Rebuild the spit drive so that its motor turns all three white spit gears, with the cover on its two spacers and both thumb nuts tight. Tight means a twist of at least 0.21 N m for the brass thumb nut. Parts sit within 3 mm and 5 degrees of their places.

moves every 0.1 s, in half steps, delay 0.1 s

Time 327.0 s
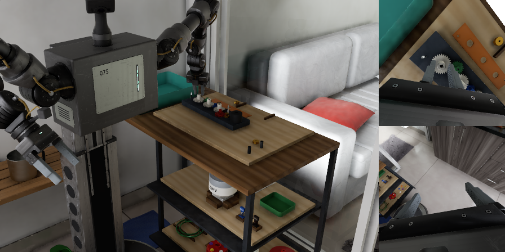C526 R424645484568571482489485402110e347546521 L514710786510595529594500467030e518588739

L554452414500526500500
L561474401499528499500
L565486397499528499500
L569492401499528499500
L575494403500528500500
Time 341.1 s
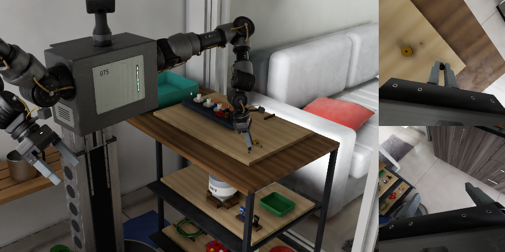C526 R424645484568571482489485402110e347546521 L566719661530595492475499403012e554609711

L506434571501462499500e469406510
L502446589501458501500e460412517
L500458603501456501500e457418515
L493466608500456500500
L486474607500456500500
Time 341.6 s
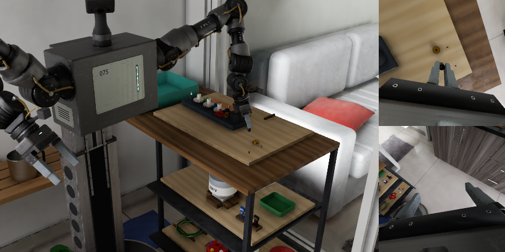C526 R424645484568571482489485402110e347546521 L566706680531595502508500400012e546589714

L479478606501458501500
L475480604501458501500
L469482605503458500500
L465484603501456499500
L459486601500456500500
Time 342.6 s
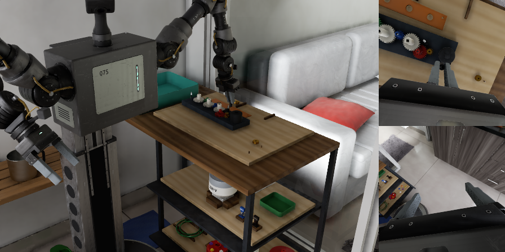C526 R424645484568571482489485402110e347546522 L548697729521595522572500431012e526569721

L429492584500458500500e473486508
L426492581501458501500e474490511
L423492578501458501500e470492515
L423492576500456500500e471494517
L421494574500456500500
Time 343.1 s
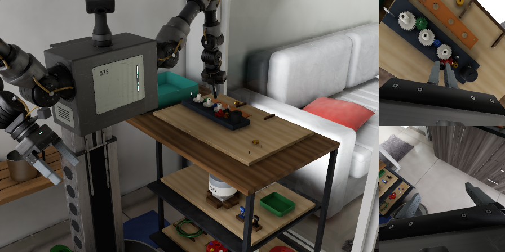C526 R424645484568571482489485402110e347546522 L531695749512595529592500460012e518566725

L427496580500456500500
L437498586501458501500
L445500593501458501500
L449502594501458501500
L452504597500456500500e473526532
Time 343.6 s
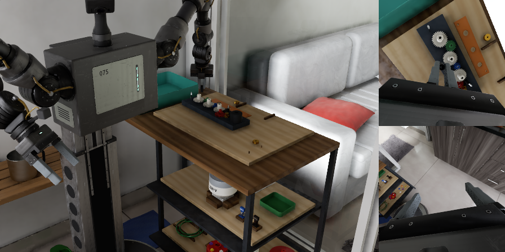C526 R424645484568571482489485402110e347546521 L515695769501595531600500496012e513567729

L452506597500456500500e469530537
L453512593500458500500
L456516584501462501500
L470522562501472501500
L483524536501482501500
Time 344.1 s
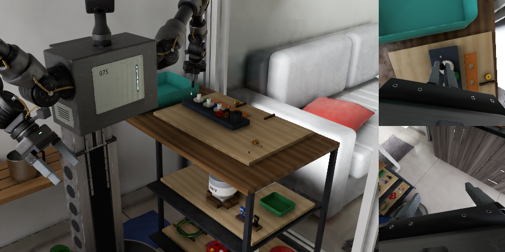C526 R423645484568571482489485402110e347546521 L504698791491595529595500530012e507576738

L492524514
L497520503
L500512500
hold
hold
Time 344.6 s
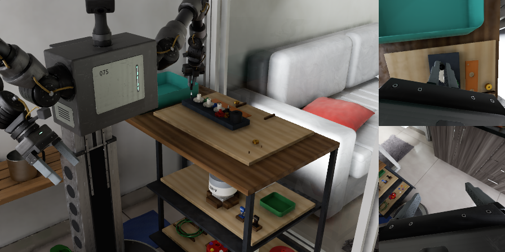C526 R424645484568571482489485402110e347546521 L502702794489595529594500535012e507582741

L500500500499500499500
hold
hold
L500508497
L500516494
L500524494
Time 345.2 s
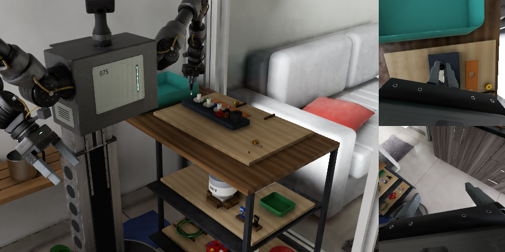C526 R424645484568571482489485402110e347546521 L502703794489595529594500535012e507582741

L501524499
L501530501
L499534501
L500538500
L500538500
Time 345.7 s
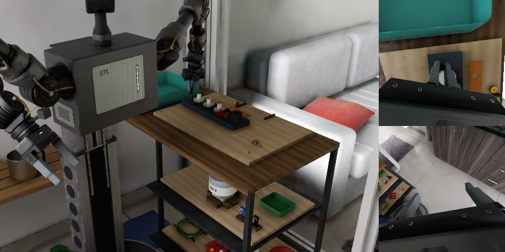C526 R424645484568571482489485402110e347546521 L502709794489595529594500535012e508587743

L501536499
L500532500
L500520500
hold
hold
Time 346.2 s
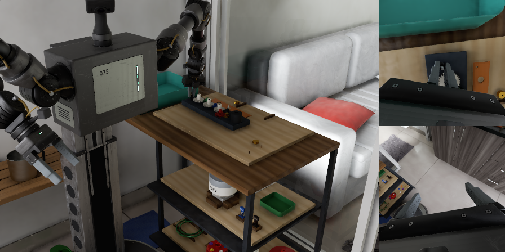C526 R424645484568571482489485402110e347546521 L502717794489595529594500535012e509594745

L499502499500498500510
hold
L500502500500500500500
hold
L500496500
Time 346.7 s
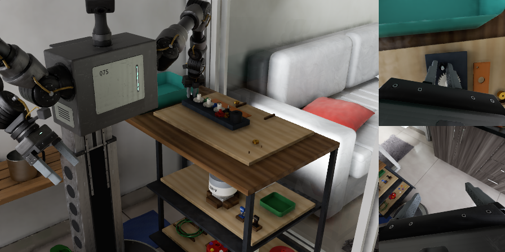C526 R424645484568571482489485402110e347546521 L502718794489595529594500535022e509595745

L499474499
L503450500500498500540
L529430494494494497540
L562430489488488495536
L594452483483484492500
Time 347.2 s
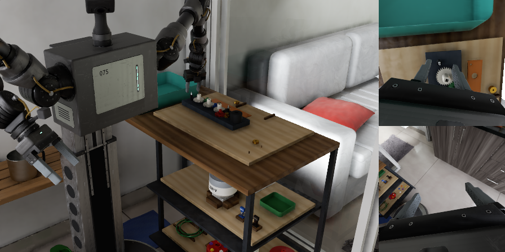C526 R424645484568571482489485402110e347546521 L506708793490596527593500538058e508588743

L615484481483484492500
L624512480483484492500
L624528480483484492500
L621540481483484489500
L612552481484484488500
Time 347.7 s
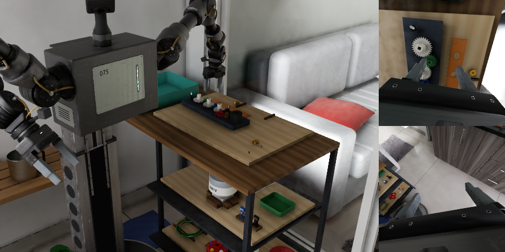C526 R424645484568571482489485402110e347546521 L533707788493599512587500550072e514589741

L594566483485484489500
L574574487487484491500
L549566491490490493500
L525548496496494496500
L506530500
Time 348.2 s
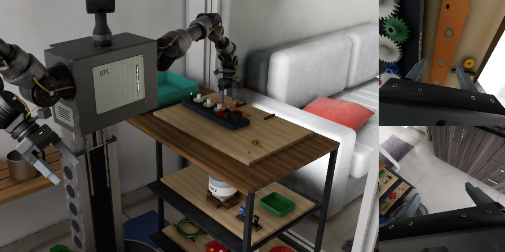C526 R424645484568571482489485402110e347546521 L552722785499600500580501560072e522609742

L499518499
L499510499
hold
hold
hold
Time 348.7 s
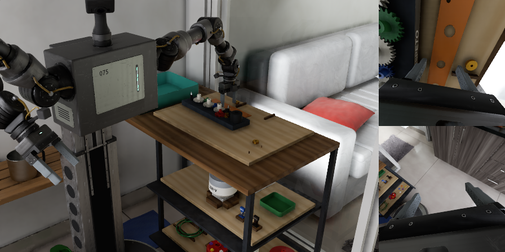C526 R424645484568571482489485402110e347546521 L552726785500600500580500560072e523613742

hold
hold
hold
L497498500
hold
hold
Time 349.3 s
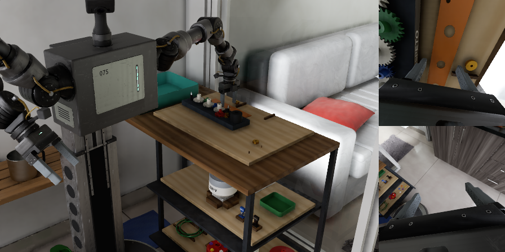C526 R424645484568571482489485402110e347546521 L552726785500600500580500560072e523613742

hold
L499510499
L500520497
L501526499e493524505
L501524499e486524509
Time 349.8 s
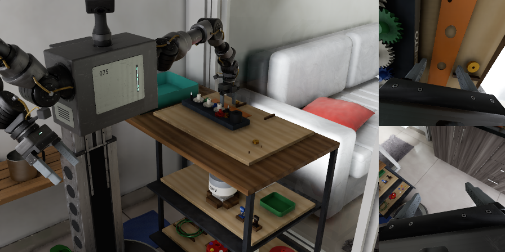C526 R424645484568571482489485402110e347546521 L552728784500600500580500560072e523614742

L499516499e485518511
L499506499
L499502499500500500460
L500502500500500500460
L500502500500500500460
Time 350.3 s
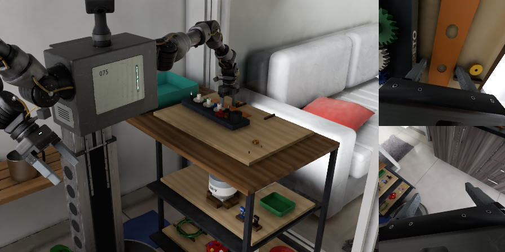C526 R424645484568571482489485402110e347546522 L552731784500600500580500560072e520618744

L500502500500500500460
L500502500500500500460
L500502500500500500490
L500502500500500500490
L500502500500500500490
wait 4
L500482500
L496458499
